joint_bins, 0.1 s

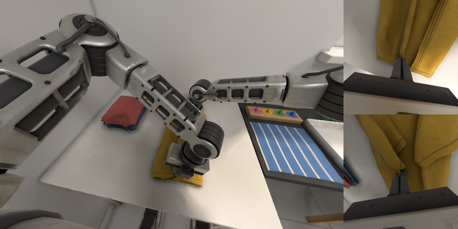R joints 93 14 -109 87 -80 57 -110, 451 30 32, 0 27 -96, -2 -96 -27, 2. L joints 103 0 -117 116 97 -76 109, 266 21 31, 1 28 -96, -2 -96 -28, 4. Torso joints 302. Base. Camera 120 14 438, 70 12 -70, 17 -99 0

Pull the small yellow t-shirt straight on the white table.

127 129 128 129 128 127 127 0 127 126 128 126 129 127 128 14 128 128 128 128
